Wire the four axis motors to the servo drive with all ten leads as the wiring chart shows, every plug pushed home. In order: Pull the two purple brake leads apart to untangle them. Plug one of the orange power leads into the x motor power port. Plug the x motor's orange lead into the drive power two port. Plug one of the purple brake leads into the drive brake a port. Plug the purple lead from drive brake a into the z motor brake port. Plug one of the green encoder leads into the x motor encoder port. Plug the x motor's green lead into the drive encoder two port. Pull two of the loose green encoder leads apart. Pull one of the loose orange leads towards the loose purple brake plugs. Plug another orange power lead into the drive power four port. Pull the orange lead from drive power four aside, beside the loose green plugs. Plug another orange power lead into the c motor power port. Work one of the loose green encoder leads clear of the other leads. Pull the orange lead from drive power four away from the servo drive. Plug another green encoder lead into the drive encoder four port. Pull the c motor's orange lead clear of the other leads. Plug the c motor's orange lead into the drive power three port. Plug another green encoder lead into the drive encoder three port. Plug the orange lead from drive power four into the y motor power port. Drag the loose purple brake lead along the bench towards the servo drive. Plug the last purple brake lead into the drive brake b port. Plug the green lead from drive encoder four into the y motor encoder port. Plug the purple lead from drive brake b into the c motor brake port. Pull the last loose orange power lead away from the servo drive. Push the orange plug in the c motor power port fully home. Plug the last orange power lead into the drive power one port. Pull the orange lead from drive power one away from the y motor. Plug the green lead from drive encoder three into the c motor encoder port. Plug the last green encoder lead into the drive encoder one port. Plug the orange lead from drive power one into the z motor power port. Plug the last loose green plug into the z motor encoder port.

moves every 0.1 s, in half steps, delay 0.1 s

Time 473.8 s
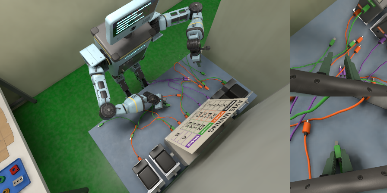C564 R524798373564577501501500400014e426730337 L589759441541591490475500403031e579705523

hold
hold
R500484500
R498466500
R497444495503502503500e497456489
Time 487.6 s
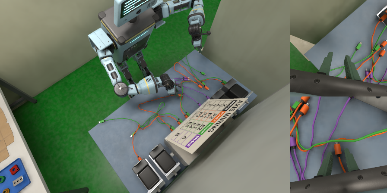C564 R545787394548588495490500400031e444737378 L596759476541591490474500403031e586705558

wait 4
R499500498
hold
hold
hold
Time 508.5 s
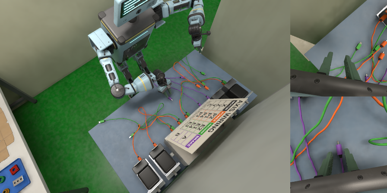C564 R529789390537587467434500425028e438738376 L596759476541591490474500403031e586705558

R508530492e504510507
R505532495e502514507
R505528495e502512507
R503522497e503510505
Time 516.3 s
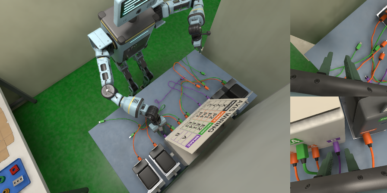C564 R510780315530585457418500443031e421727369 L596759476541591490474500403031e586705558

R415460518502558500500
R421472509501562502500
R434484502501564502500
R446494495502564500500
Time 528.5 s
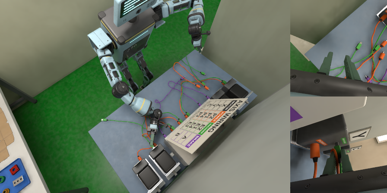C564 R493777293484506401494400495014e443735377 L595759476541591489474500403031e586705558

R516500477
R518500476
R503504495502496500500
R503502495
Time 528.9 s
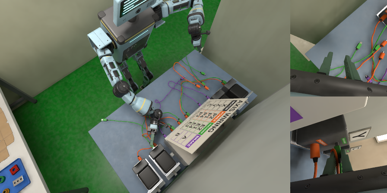C564 R493777293483506402494400495014e443735377 L595759477541591489474500403031e586705558

hold
hold
hold
hold
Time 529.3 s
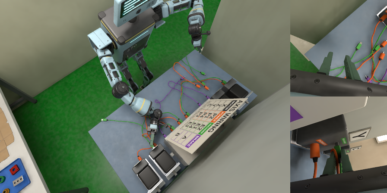C564 R493777293484506401495400495014e442735377 L595759476541591490474500403031e586705558

R503500497500494498500
R502500500
R500502502
R499502504502496500500
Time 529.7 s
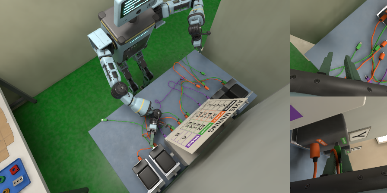C564 R493777293486506401494400495014e440734375 L595759476541591490474500403031e586705558

hold
hold
hold
R498496501
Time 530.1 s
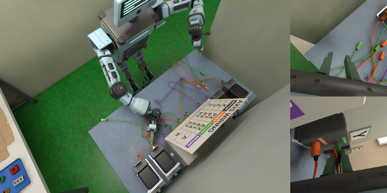C564 R493777293488507401494400494014e439734375 L596759476541591490474500403031e586705558

R493496502
hold
hold
hold
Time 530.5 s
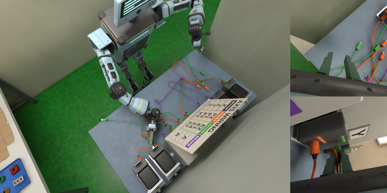C564 R492777293488507401494400494014e438733374 L596759476541591490474500403031e586705558

hold
hold
R501500502
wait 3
R500502498
R503502495
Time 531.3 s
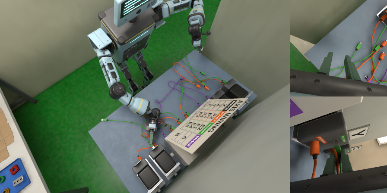C564 R492777294488507401494400494014e438733374 L596759476541591490474500403031e586705558

R506502493
R506500491
R506500491
R509502490
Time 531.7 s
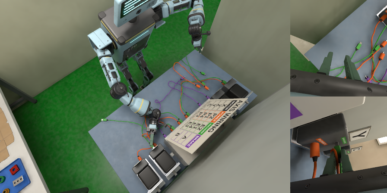C564 R493777292487506401494400494014e440734375 L595759476541591490474500403031e586705558

R512502486500498500500
R513502482
R515502479
R518502476502494499500
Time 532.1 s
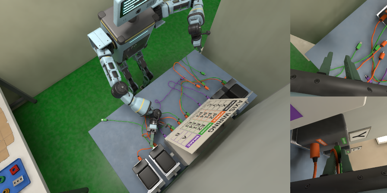C564 R493777293486506401494400495014e441735376 L595759476541591489474500403031e586705558

R503506495502500500500
hold
R503504495500498500500
hold
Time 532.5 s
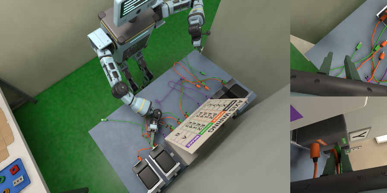C564 R493777293484505401494400496014e442735376 L595759476541591490474500403031e586705558

hold
hold
R503504497
R500504500
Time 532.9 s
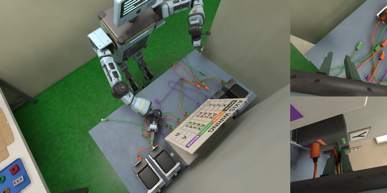C564 R493777293485505401494400496014e442735376 L595759476541591490474500403031e586705558

R499504504504498501500
R501504506504498501500
hold
hold
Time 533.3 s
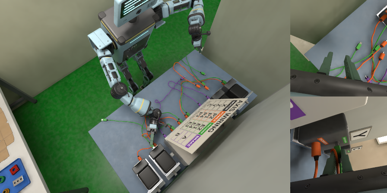C564 R493778293486507401495400494014e440735375 L596759476541591490474500403031e586705558

hold
hold
R497498503
R495496505
R497496503
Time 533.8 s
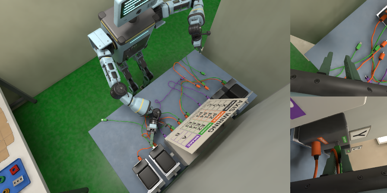C564 R492777294486507401495400494014e439734375 L596759476541591490474500403031e586705558

hold
hold
hold
R503500497
R506500493
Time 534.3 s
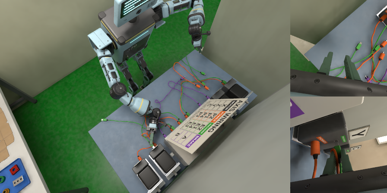C564 R492777294486507401495400494014e439734375 L596759476541591490474500403031e586705558

R508500494
R508500494
R509500490
R512500486
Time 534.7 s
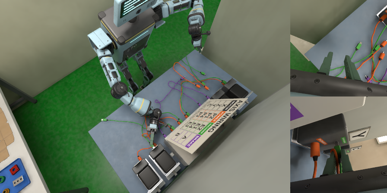C564 R493777293485507401495400494014e441735376 L595759476541591489474500403031e586705558

R514500483500496498500
R517500480
R521500474500494500500
R503502495500498500500
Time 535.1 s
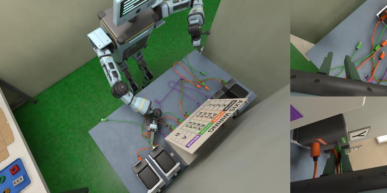C564 R493777293484506401494400494014e442736377 L595759477541591489474500403031e586705558

R503502497502496500500
hold
R505498495
hold
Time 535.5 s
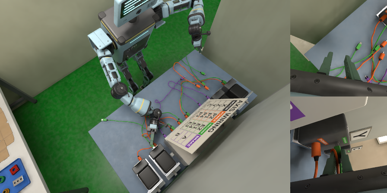C564 R493777293485507401495400493014e440735376 L595759476541591490474500403031e586705558

hold
R504496499498496500500
R502496500
R498498500
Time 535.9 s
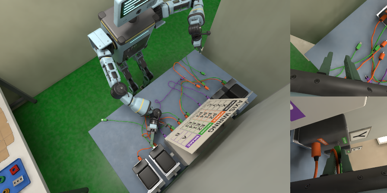C564 R493777293487507401495400494014e440735375 L595759476541591490474500403031e586705558

R498500500498500500500
R498500500
hold
hold
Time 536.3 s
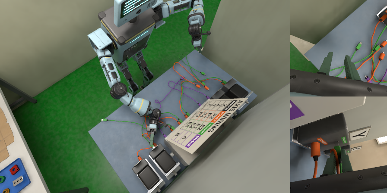C564 R492777293487506401494400495014e439735375 L596759476541591490474500403031e586705558

hold
R498500501
R495502503
R495502503
hold
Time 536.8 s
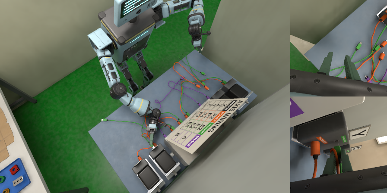C564 R492777294487506401494400495014e438735375 L596759476541591490474500403031e586705558

hold
hold
R502502499
R505502497
R508502494
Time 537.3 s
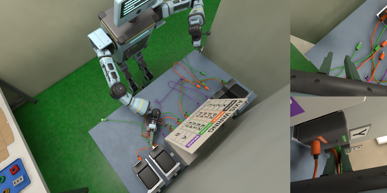C564 R492778293487506401494400495014e439735375 L595759476541591490474500403031e586705558

R508500492
R508500492
R511498488
R512498484500496500500
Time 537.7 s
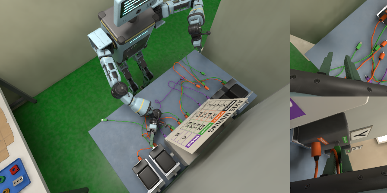C564 R492778293485506401494400495014e441736376 L595759476541591489474500403031e586705558

R515500481
R518500478
R503504497500500500500
R503502495500494500500
